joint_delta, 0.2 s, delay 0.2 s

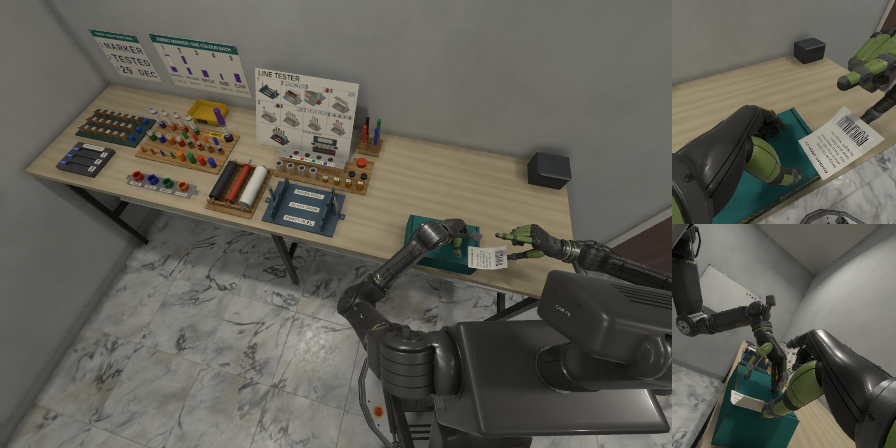R joints 54 79 -87 117 17 39 51, 363 -150 970, 19 80 -57, 26 52 81, 70, tips 15 -11 123, 15 106 124, 6 44 75, -10 40 66, -21 39 59. L joints 31 16 -42 116 39 -78 46, 406 -55 907, -22 -47 -85, -92 38 2, 67, tips 15 -6 125, 21 -88 126, 4 -88 126, -13 -89 122, -27 -90 109. Torso joints 415. Base. Camera -6 339 1783, 49 1 -87, -2 -100 -2

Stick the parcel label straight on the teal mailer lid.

R500499500499500501501502t501497500i499500500m500500500r500500499l500500500 L496500498484497517489501t500500500i500500500m500500500r500500499l500500500 B500500500
